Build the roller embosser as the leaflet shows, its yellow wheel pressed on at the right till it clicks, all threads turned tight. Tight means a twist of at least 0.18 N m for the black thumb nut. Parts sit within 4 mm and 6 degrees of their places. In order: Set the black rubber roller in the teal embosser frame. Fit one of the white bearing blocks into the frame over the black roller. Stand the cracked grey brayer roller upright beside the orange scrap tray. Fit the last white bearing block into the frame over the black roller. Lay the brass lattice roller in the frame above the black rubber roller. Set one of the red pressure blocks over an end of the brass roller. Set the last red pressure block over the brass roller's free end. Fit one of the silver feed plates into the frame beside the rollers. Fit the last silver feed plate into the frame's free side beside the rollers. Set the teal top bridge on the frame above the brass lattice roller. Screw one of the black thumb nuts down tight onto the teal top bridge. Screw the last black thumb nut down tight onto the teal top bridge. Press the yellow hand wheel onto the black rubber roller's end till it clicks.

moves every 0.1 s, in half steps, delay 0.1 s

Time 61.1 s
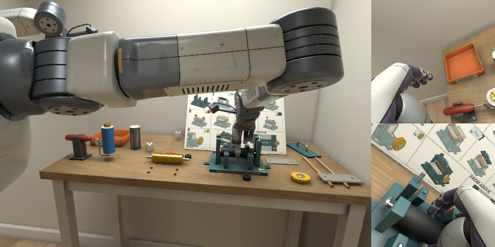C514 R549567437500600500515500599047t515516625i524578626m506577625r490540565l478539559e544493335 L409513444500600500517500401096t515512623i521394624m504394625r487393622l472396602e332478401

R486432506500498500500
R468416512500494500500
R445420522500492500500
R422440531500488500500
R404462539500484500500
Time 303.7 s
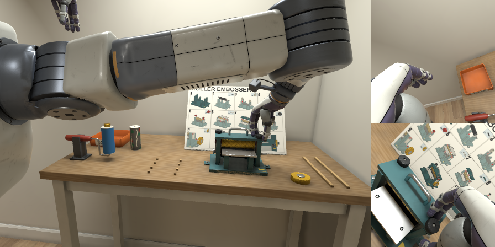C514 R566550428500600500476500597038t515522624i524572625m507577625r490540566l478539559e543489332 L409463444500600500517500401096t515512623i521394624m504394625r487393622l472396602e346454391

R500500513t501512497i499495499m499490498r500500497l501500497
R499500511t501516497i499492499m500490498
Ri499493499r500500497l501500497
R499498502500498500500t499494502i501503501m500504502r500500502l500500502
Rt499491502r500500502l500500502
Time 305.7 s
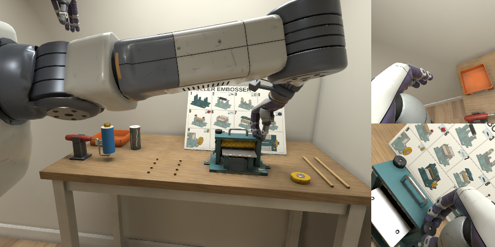C514 R566550430500600500485500599016t514530624i524561625m507561625r490540562l479540555e543488332 L409463444500600500517500401096t515512623i521394624m504394625r487393622l472396602e346454391

R500500500500572500500t505529488i497485495m499487494r500500497l500500498
R502500501500570500500l500500498
R502502501500568500500t505529489i497484494r500500497l500500498
R502502501500566500500t506532486i496483493m499485492r499501498l500501498
R501500503500562500500t505527490i497486495m499488495r499501498
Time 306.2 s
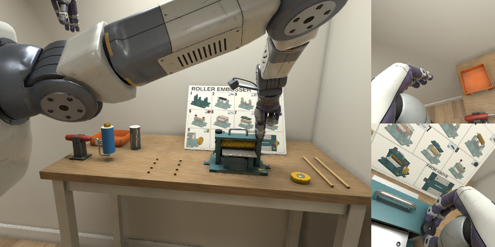C514 R566550430500600500545500589016t514530624i524561625m507561625r490540558l479540552e537469335 L409463444500600500517500401096t515512623i521394624m504394625r487393622l472396602e346454391

R501500503500542500500
Rt506530488i497485494m498487494r500501499l500501499e491480518
Rt507533486i496484493m498485492
R502500501500502500500t508537483i496482492m499484491r500502499
Rt507538482i497480492m500484492
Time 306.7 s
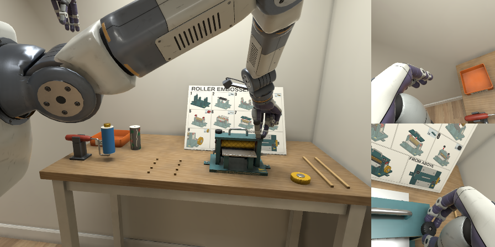C514 R566550430500600500561500580016t514530624i523561625m505560624r490542556l478542551e534463339 L409463444500600500517500401096t515512623i521394624m504394625r487393622l472396602e346454391

Rt507538482i497480492
hold
Rt503522492i497489496m499491496
Rt500502500i500499500m500499500
Rt500498500i501502500m500502500
Rt500497500i500504500m500504500
Rt500493499i500509499m500509499r500499502l500499501
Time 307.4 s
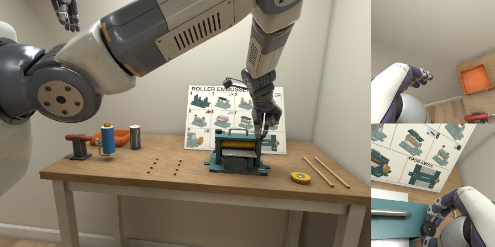C514 R566549430500600500561500579021t514526625i525563625m506562625r490543556l478542551e534463339 L409463444500600500517500401096t515512623i521394624m504394625r487393622l472396602e346454391

Ri499509500m500509500r500497503l500499504
Rt501497500i499506500m500506500r500498506l500499503
Ri499502500r500499504l501499505
R500500500500488500500t500501500r500500503l500500503
R500500500500466500500t500501500r500500502l500500503e515532472
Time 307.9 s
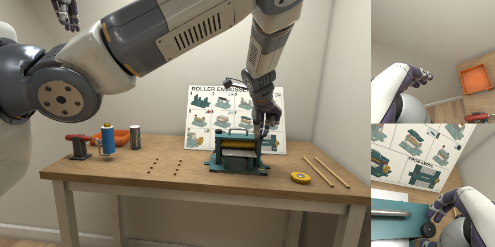C514 R566550430500600500559500581035t515522624i524571625m506571625r490540562l478540556e535463339 L409463444500600500517500401096t515512623i521394624m504394625r487393622l472396602e346454391

R500502500500448500500r500500502
R500502500499438502500r500500502
R500502500500434500500r500500502l501500501
R497502501500430500500r500500502
R497500501500424500500
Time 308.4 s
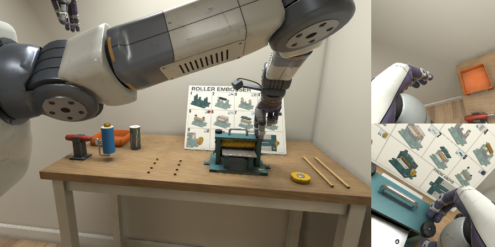C514 R566550430500600500508500600034t515522624i524571625m506571625r490540565l479540558e541481331 L409463444500600500517500401096t515512623i521394624m504394625r487393622l472396602e346454391

R499500502500428500500l500499501
R500500500501456498500e509540516
hold
R499500497500498500500
hold
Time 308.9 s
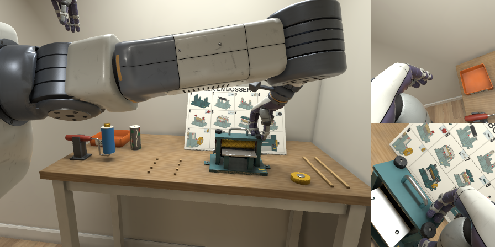C514 R566550431500600500475500597034t515522624i524571625m506571625r490540566l478539559e543490333 L409463444500600500517500401096t515512623i521394624m504394625r487393622l472396602e346454391

hold
hold
hold
Rt500504500i500496500m500496500
hold
Rt500504500i500496500m500496500
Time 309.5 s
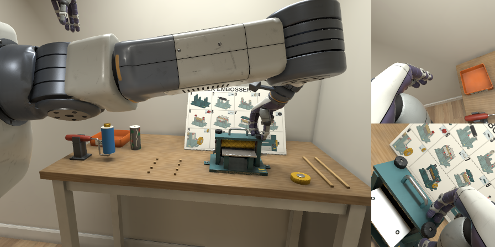C514 R565550430500600501475499597030t515524624i524569625m506569625r490540566l478539559e543490333 L409463444500600500517500401096t515512623i521394624m504394625r487393622l472396602e346454391

Rt500504500i500496500m500496500
Ri500496500m500496500
Rt500499500i500496500m500496500
Rt500498500i500496500m500496500
Ri500496500m500496500
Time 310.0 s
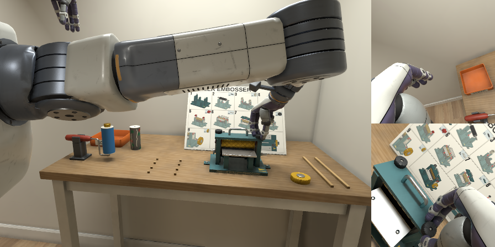C514 R566550430500600500475499597022t515527624i524564625m506563625r490540566l478539559e543490333 L409463444500600500517500401096t515512623i521394624m504394625r487393622l472396602e346454391

Ri500496500m500498500
Rt500503500i500499500
Rt502519495i499493497m500493496r500500498l500500499
Rt503532488i497486494m499486493r500500497l501500497
R502500501498510499500t504537483i497482492m499483491r500500497
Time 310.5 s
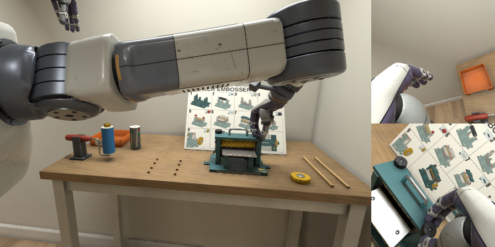C514 R566550430500600500475500597017t515529624i524560625m506560624r490540564l479539558e543490333 L409463444500600500517500401096t515512623i521394624m504394625r487393622l472396602e346454391

R502500501498540499500t504535484r500500497l501501497
R503500499500566500500t504536484i496482492m500482491r500500497
R503500499500574500500t504535484i495483493r500500497l500500498
R503500499500570500500i496482493r500500497l500500498
R498500499500566500500
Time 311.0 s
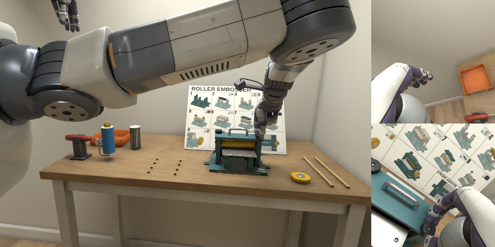C514 R566550430500600500526500597016t513529624i523560625m510561625r490540560l479540554e540477331 L409463444500600500517500401096t515512623i521394624m504394625r487393622l472396602e346454391

R500500500500564500500t508536484m495481490r500501497l500501498e478434532
R500500500500560500500
R500500500500538500500t512536483i496484493m494479489l500501498
hold
Rt512536483r499501499l500501499
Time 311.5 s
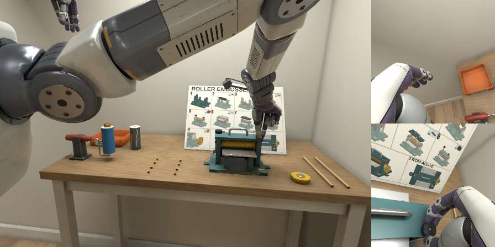C514 R566550430501600500561499579015t513529624i525559625m505559624r490541557l478541551e536467337 L409463444500600500517500401096t515512623i521394624m504394625r487393622l472396602e346454391

Rm500484491
Rt509536484m501486492
Rt504518495i497491497m501493497
Rt499500500i499500500m499500500r501499500
R499500502t499498500i500502500m499502500
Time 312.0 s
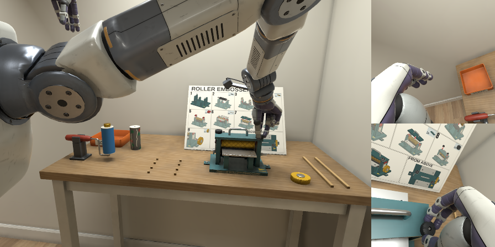C514 R566550430501600500561500579017t514528624i524560625m504559624r490541556l478542551e536467337 L409463444500600500517500401096t515512623i521394624m504394625r487393622l472396602e346454391

Rt500496500i501504500m499504500
Rt501493499i500509500m500510500r500500503l500499501
Rt502494500i499509500m501510501r500499504l501498505
Rt501498500i499506500m502507500r499499507l500499503
Rm502503500l501498503
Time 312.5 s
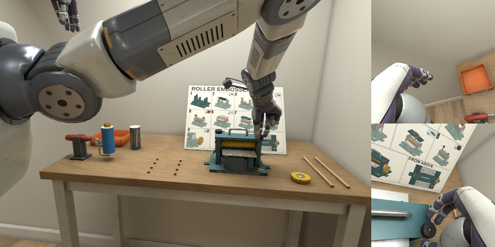C514 R566550431500600500561500579034t514521624i524570625m504569625r491540560l479540554e536467337 L409463444500600500517500401096t515512623i521394624m504394625r487393622l472396602e346454391

R500500500500484500500t500502500l500499504
R498500499500460500500r500500502
R500500500499442502500r500500502
R500500500499436502500l501500502
R500502500500432500500r500501501
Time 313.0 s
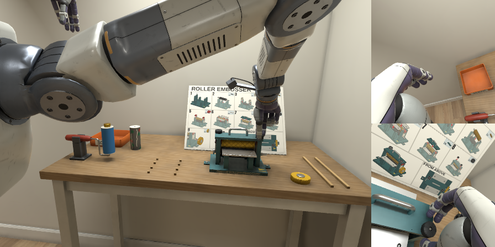C514 R566550430500600499529501596034t515522624i524571625m506571625r490540565l478539559e539475332 L409463444500600500517500401096t515512623i521394624m504394625r487393622l472396602e346454391

R500502500500428500500
R499500502500422500500
R497500501501434498500
R499500502501466498500
R500500500500490500500
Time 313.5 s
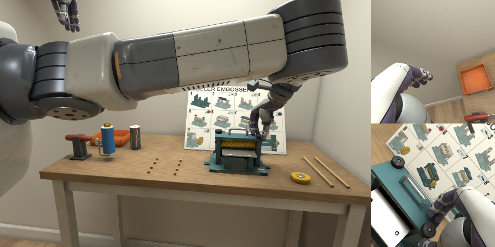C514 R566550431500600500475500597034t515523624i524571625m506571625r490540566l479539560e543490334 L409463444500600500517500401096t515512623i521394624m504394625r487393622l472396602e346454391

hold
hold
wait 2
R501500498
R501502498
hold
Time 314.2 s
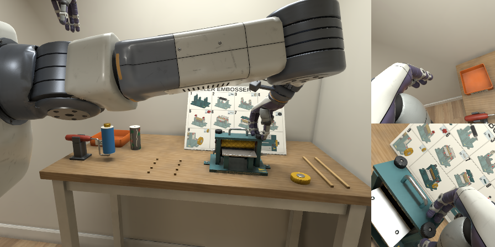C514 R566550431500600500475500597034t515523624i524571625m506571625r490540566l479539560e543490334 L409463444500600500517500401096t515512623i521394624m504394625r487393622l472396602e346454391

hold
hold
Rt500504500i500496500m500496500
hold
Rt500504500m500496500
Rt500503500i499496500m500496500
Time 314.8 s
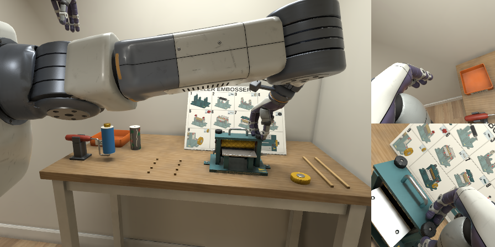C514 R566550430500600500475500597027t515526624i524568625m506567625r490540566l479539560e543490334 L409463444500600500517500401096t515512623i521394624m504394625r487393622l472396602e346454391

Rt500503500m500496500
Rt500498500i500496500m500496500
Ri500496500m500496500
Ri500496500m500496500
Ri500496500m500496500
Ri500495500m500501500
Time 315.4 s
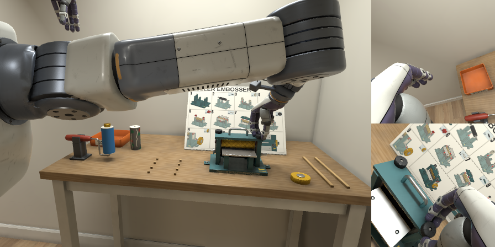C514 R566550431500600500475500597022t515525624i524562625m506560625r490540566l479539560e543490334 L409463444500600500517500401096t515512623i521394624m504394625r487393622l472396602e346454391

Ri500495500
Rt501505499i499498499m500498499
Rt502517496i498493497m500491497r500500498l500500498
Rt503529490i497487494m500485494r500500497
Rt504536485i497481492m499482491r500500497l501500497
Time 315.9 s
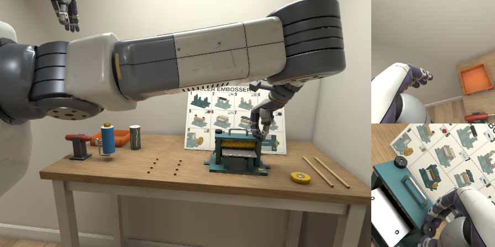C514 R566550431500600500475500597017t515528624i523560625m506559625r490540564l479539558e543490334 L409463444500600500517500401096t515512623i521394624m504394625r487393622l472396602e346454391

Rr500500497
R501502498500518500500t505535485i497481492m499482491r500500497l501501497
R503502499500552500500r500500497
R504502500498572499500t506535484i497481492r500500497l500500498
R503502499498572499500i498480492m504486493r500501497l500500498
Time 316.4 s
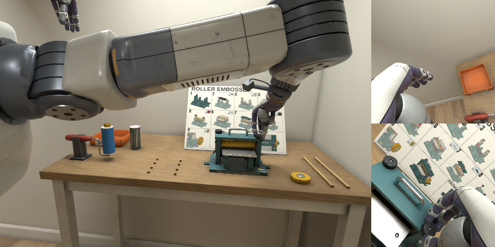C514 R566550430500600500498500600013t513530623i523560625m501555623r490540560l479540554e542487332 L409463444500600500517500401096t515512623i521394624m504394625r487393622l472396602e346454391

R503502499500568500500
R502502501500568500500
R499502502500566500500t509533485m502485492r500501498l500501498
R499502502500554500500
R501500503502530501500t513533485m502484491
